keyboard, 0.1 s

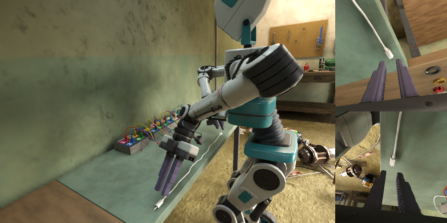R 285 392 1005, 38 74 55, -82 0 57, 22. L -43 393 492, -43 82 -38, 67 0 -74, 22. Base. Camera 450, -2 27 96, 100 7 0

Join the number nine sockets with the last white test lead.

R> f1 L> a1 f1 q1
